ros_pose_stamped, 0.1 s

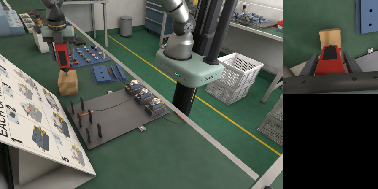R 624 -104 160, 0 0 -100, -94 35 0, 61. Base. Camera 772 632 503, -50 -63 -60, -82 57 8
pose: {position: {x: 0.6235, y: -0.1036, z: 0.1601}, orientation: {x: 0.572, y: -0.820, z: 0.000, w: 0.000}}
gripper: {position: 0.0608}
base: {forward: 0.0000, left: 0.0000, turn_left: 0.000}

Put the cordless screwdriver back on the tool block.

pose: {position: {x: 0.6233, y: -0.1035, z: 0.1603}, orientation: {x: 0.572, y: -0.820, z: 0.000, w: 0.000}}
gripper: {position: 0.0682}
